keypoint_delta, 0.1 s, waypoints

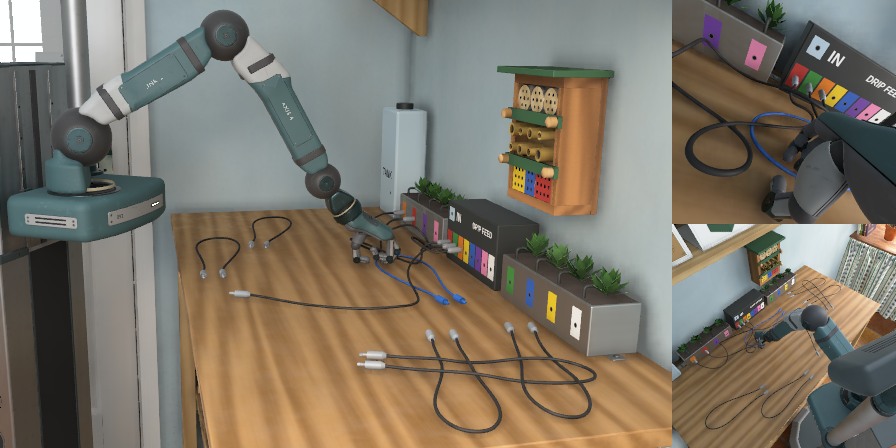R 95 484 1710, 2 98 22, 100 0 -6, 12, tips 17 28 106, 17 65 108, 6 43 74. Base. Camera 479, 0 22 97, 100 -2 0

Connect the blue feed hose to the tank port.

R500501500506500499495500499t500502500i501493500m500500500 B500500500
